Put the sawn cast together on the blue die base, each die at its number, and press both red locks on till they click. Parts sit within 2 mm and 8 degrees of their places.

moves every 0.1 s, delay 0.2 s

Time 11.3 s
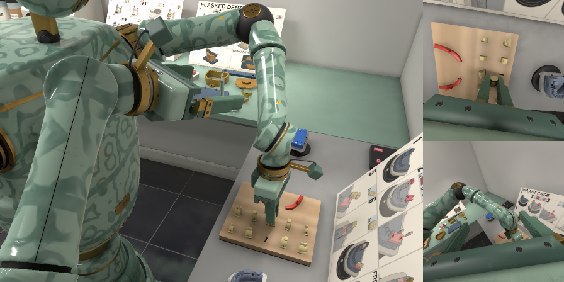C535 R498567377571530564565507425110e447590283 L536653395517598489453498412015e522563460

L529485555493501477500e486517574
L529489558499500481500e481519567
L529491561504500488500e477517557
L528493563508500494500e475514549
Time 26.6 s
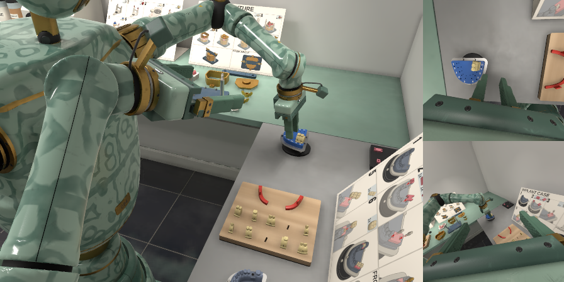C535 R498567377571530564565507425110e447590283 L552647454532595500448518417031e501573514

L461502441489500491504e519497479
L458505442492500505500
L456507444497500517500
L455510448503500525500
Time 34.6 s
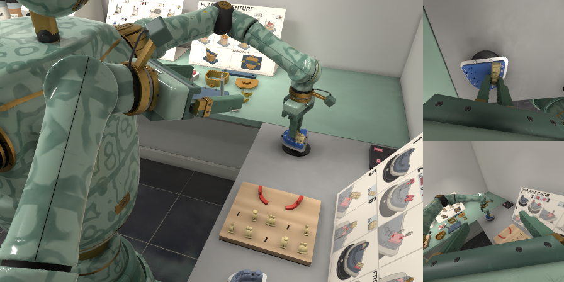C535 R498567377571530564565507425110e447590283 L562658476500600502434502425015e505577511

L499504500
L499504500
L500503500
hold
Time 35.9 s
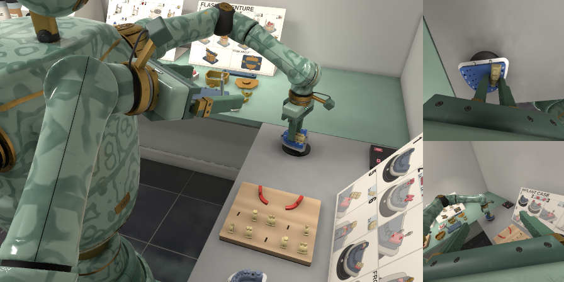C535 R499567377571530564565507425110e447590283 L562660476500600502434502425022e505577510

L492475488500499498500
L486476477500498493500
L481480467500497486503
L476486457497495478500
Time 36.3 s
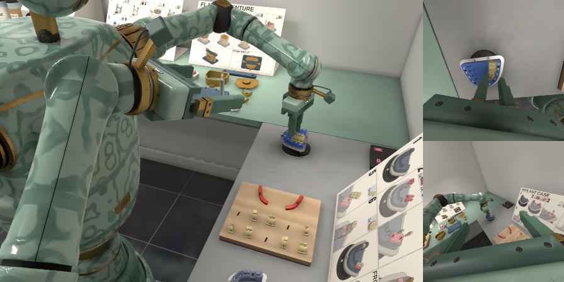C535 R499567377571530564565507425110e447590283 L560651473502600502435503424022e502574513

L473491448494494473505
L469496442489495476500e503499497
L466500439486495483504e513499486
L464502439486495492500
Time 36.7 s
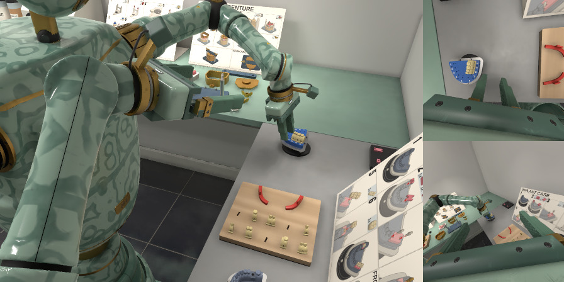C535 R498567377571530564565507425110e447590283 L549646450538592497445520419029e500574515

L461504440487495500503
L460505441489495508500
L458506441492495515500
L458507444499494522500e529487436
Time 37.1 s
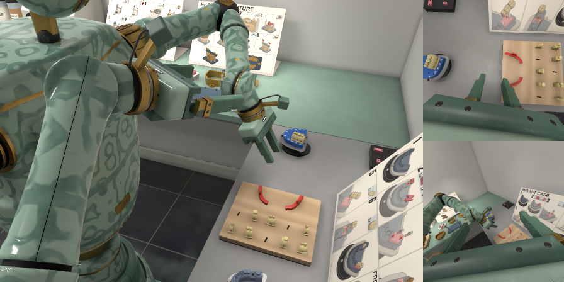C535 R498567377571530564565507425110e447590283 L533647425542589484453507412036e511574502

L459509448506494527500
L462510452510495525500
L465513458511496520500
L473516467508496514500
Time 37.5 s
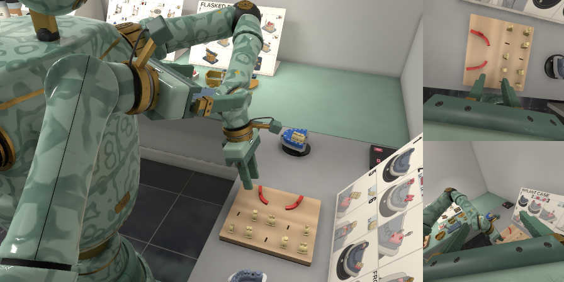C535 R498567377571530564565507425110e447589283 L519650405517598489459497409036e522569474

L481518476505497508500
L489518485
L495516493
L498511498
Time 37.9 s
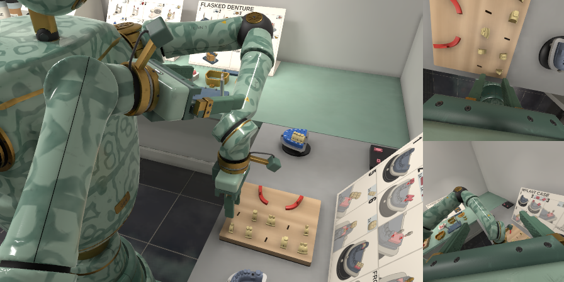C535 R498567377571530564565507425110e447589283 L509658392500600501464501407036e523572456

hold
hold
hold
L500508499500500500494
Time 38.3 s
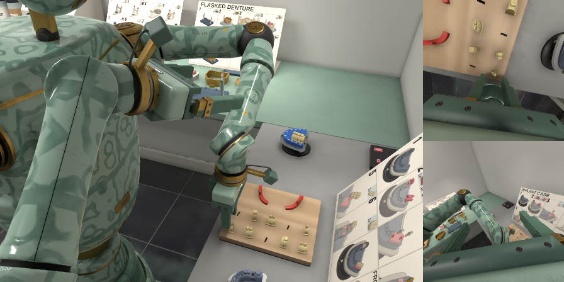C535 R498567377571530564565507425110e446589283 L508661391500600500464500407036e523575455

L501516499500500500490
L501516499
L500511500500500500496
L499506500
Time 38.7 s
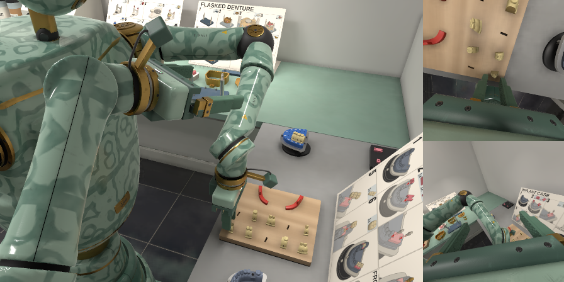C535 R499567377571530564565507425110e446589283 L508666391500600500464500407026e523578454

hold
hold
L500500500500500500478
hold
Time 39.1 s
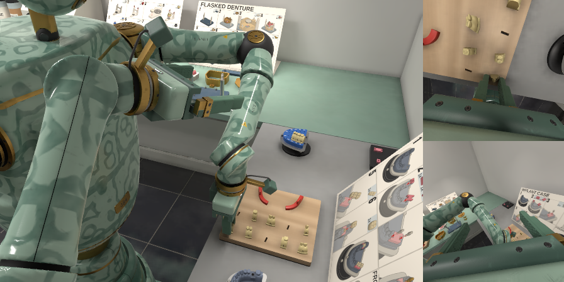C535 R498567377571530564565507425110e446589283 L508667391500600500464500407022e523579453

hold
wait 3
L500493501
L501486502
L503479506498501499500
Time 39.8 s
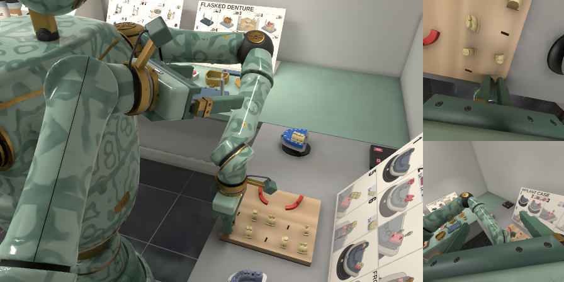C535 R499567377571530564565507425110e446590283 L508667391500600500464500407015e523579454

L507475512497503497500
L513474521494505493500
L519476528492506488500
L526480537490506481500
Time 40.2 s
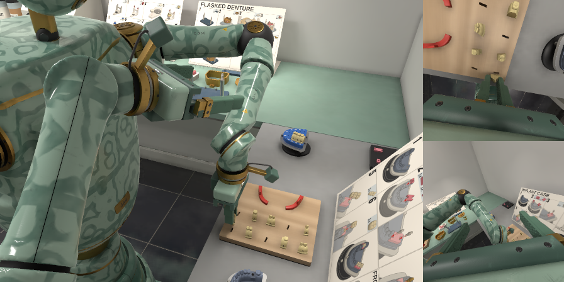C535 R498567377571530564565507425110e446590283 L511658394503600497461498408015e523572463

L532483544490507477500
L534487550494508476500
L535489553500509478500
L534492556507509484500
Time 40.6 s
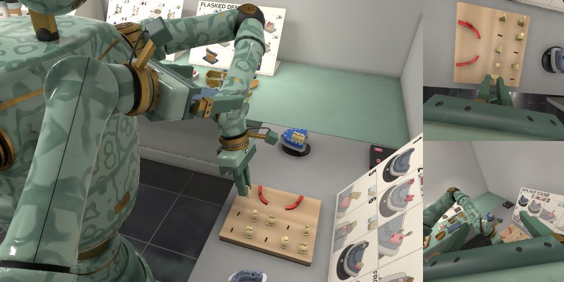C535 R498567377571530564565507425110e446590283 L522650411529594482452498413015e517572490

L533494557512508490500
L533494557514507494500e469507541
L533495558515508497500e469508536
L531496559515508505500
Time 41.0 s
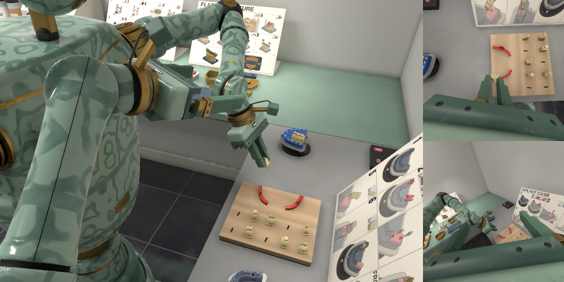C535 R498567377571530564565507425110e447590283 L538647437545588488441519422015e504575512

L529497559515508514500
L526498556512508521500
L523500552508508525500
L520502544504507523500
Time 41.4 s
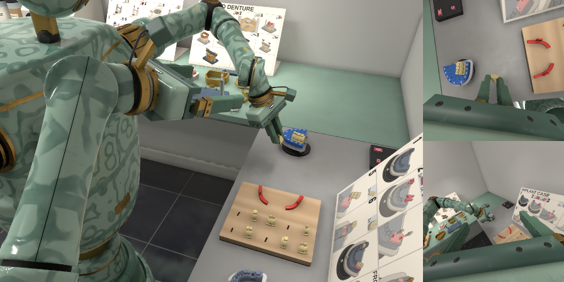C535 R498567377571530564565507425110e447590283 L549646462529596500428522434015e495576520

L518505537501506518500
L515510529500504511500
L511514522500503505500
L507514513500502502500
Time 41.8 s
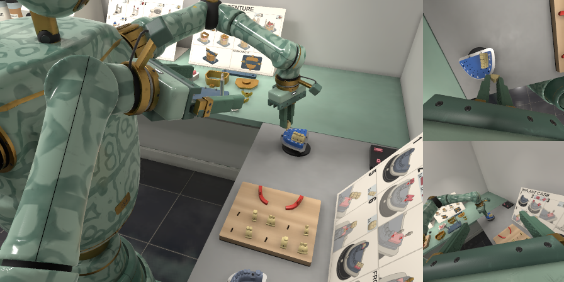C535 R499567377571530564565507425110e447590283 L556647477504600501420504441015e498575518

L503513505
L501509501
L500504500
L500501500
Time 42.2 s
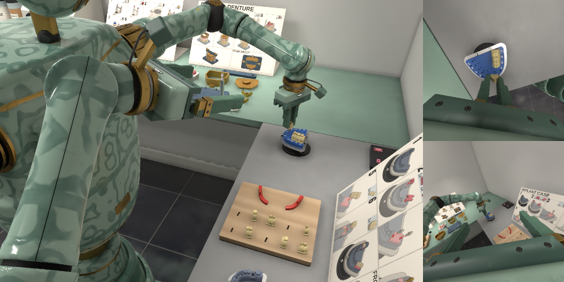C535 R499567377571530564565507425110e447590283 L558654481501600501418501443015e499577517

hold
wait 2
L500500499
L501501498501500500500
L502503496
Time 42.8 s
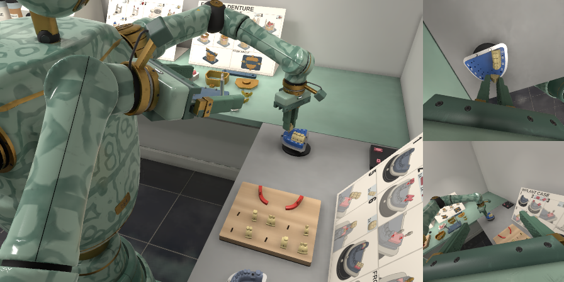C535 R499567377571530564565507425110e447590283 L558654481501600501418501443015e499577517

L502503496501500501500
L501503496
L501503497
L501503498
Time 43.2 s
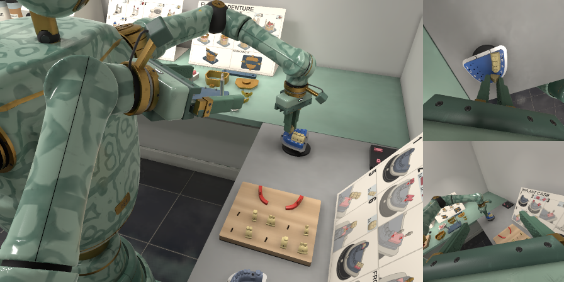C535 R499567377571530564565507425110e447590283 L559656480500600502418501443015e501577515

L501503499
hold
L500501499
L500501499
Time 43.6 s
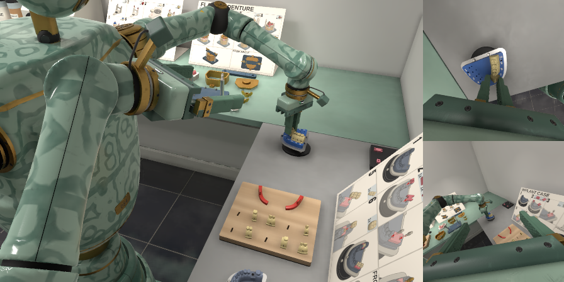C535 R499567377571530564565507425110e447590283 L560657479500600502418501443015e502578514

L500502500
L500502500
L500503500
L500504500
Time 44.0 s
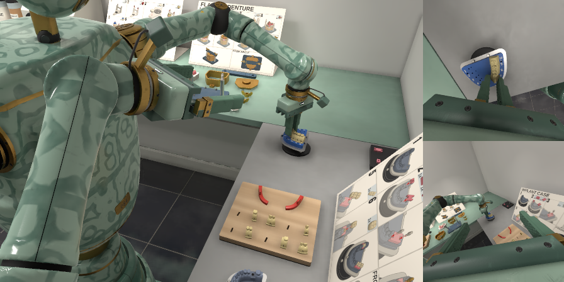C535 R498567377571530564565507425110e447590283 L560658479500600502418501443015e502578514

L500505500
L500505500
hold
hold
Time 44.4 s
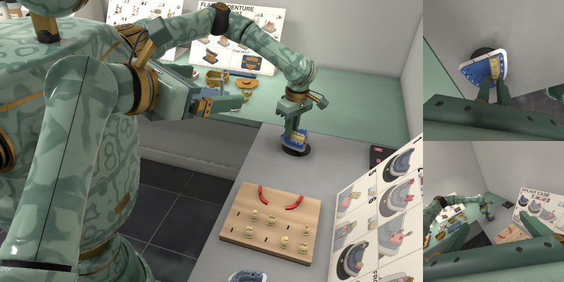C535 R498567377571530564565507425110e447590283 L560660479500600502418501443015e502578513

L500500500
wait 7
L500500500500500500514
L500500500500500500507
L499499500
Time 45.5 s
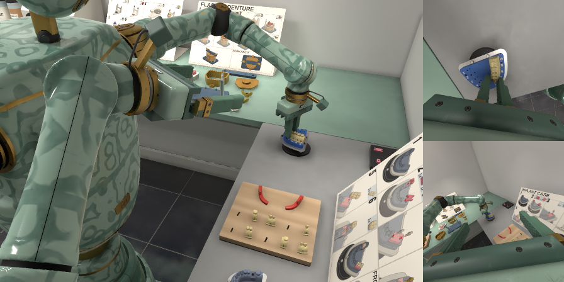C535 R498567377571530564565507425110e447590283 L560660479500600502418501443029e503578513

L499493500
L499487498
L497481493500499499500
L495478487500498498500
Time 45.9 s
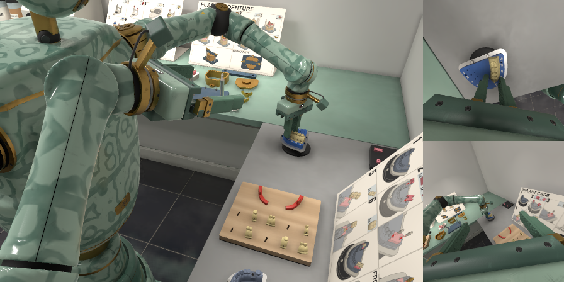C535 R499567377571530564565507425110e447590283 L560657479500600502418501443022e502578514

L493478477500496494500
L491481467500494488503
L490487457498492481500
L489492449494491475504
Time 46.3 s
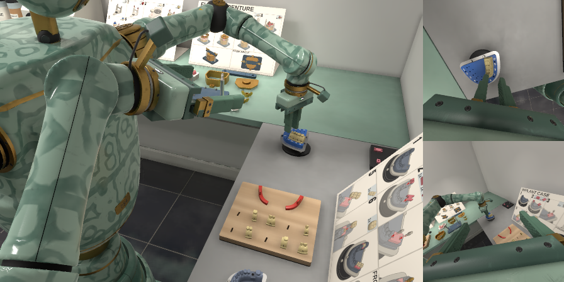C535 R499567377571530564565507425110e447590283 L557649469509600503422509438025e501575515

L487495442490490475500
L484498439486489478504e513501486
L482501437484489488500e521499476
L479504437485490499503e527497466
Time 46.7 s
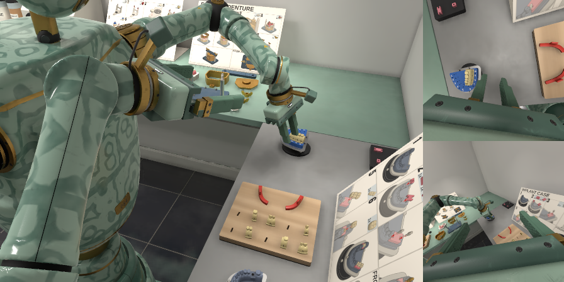C535 R498567377571530564565507425110e447590283 L553646447543590496438526426033e503575513

L477506439490489512500e531494456
L475507442495489522500e531491445
L475509445500489526500e528490438
L476510450504490526500
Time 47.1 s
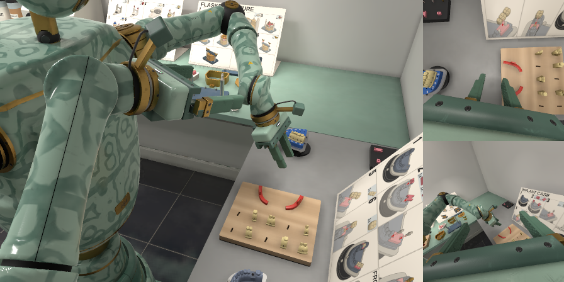C535 R499567377571530564565507425110e447590283 L545648424538592488449510415036e515573494

L479512456506491522500
L483513463506493516500
L488516472504495509500
L491518481502497504500
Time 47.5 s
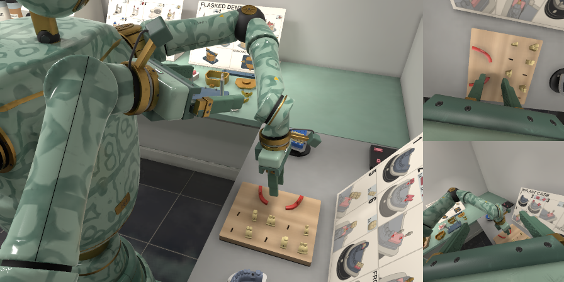C535 R499567377571530564565507425110e447590283 L536653404506600497460500408036e523572469

L495516490
L498513495
L499508498
L500503500
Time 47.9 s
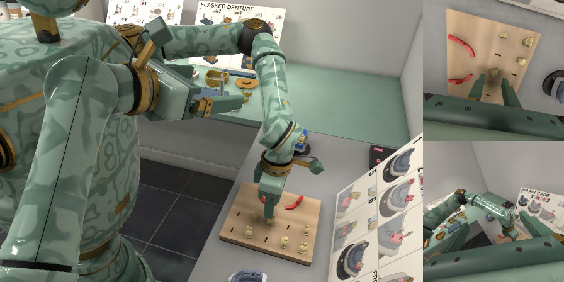C535 R499567377571530564565507425110e447590283 L533660396500600501464501407036e524576462

hold
hold
hold
hold
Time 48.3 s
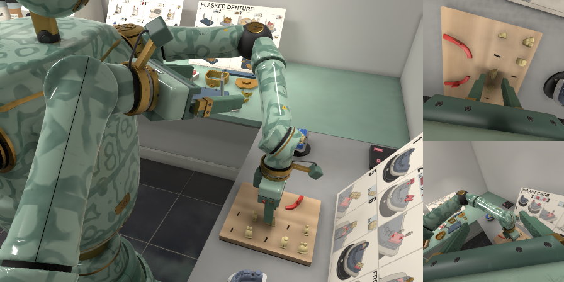C535 R499567377571530564565507425110e447590283 L533661396501600500464501407036e524577461

L500507501500499501494
L500514503500498501490
L499516502
L499511501499500500496
L499506500
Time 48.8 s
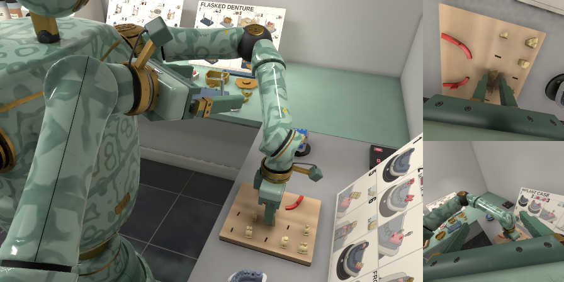C535 R499567377571530564565507425110e447590283 L533666397499600501465500406026e524580461

hold
L500500500
L500499500500499500478
hold
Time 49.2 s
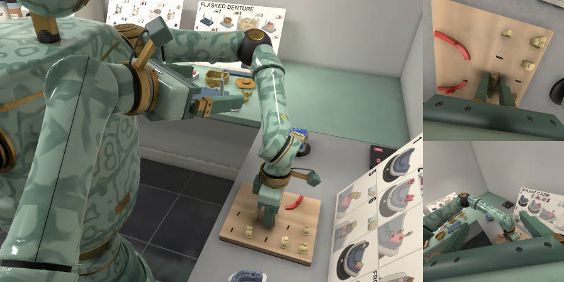C535 R499567377571530564565507425110e447590283 L533668397499600500465500406022e524581462

hold
L500500500
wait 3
L500492501
L500485502500501499500
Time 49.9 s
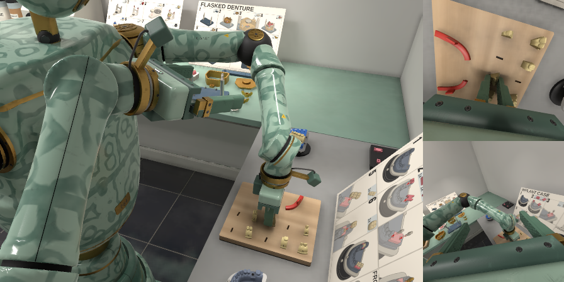C535 R499567377571530564565507425110e447590283 L533668397499600500466500406016e524581461

L502478507499504498500
L505474514498507495500
L510473525496510490500
L514475534494514484500
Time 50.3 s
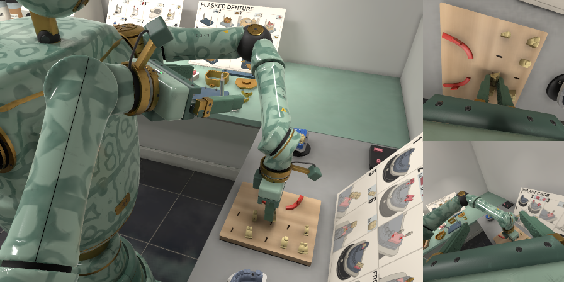C535 R499567377571530564565507425110e447590283 L534659400503600498461499408016e523576467

L519479543494517478500
L521483549497519474500
L522487554503520474500
L522490558510521477500e470504554
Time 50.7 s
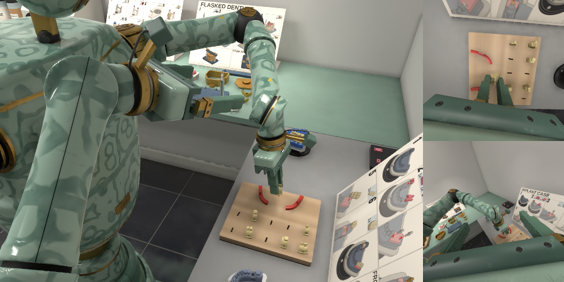C535 R499567377571530564565507425110e447590283 L541651414526596488444505418016e517574491

L522491561516522484500e469501546
L521492563520522492500
L519495564521522503500
L517496564521522512500
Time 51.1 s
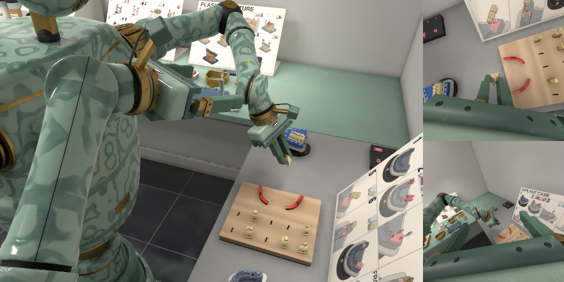C535 R498567377571530564565507425110e447590283 L550647439548587490426534442015e504575512

L515498561517521520500
L512499556512519525500
L511501549506517524500
L510504543502515520500
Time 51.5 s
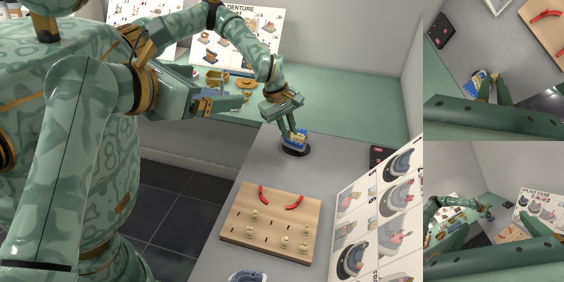C535 R498567377571530564565507425110e447590283 L556646465528596501406527478015e496575519

L508509535501511513500
L507513526501508506500
L504515515501504502500
L502513506
